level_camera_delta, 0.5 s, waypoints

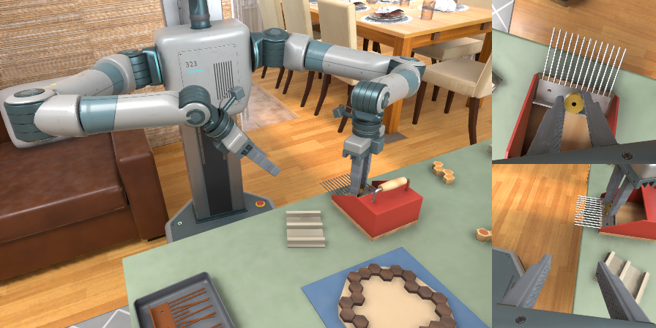R 21 510 782, 59 77 25, 39 0 -92, 70. L 265 606 790, 0 100 1, 68 0 74, 29. Camera 653, -4 55 84, 100 7 0

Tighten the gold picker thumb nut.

R500500500 L500500500500641500494
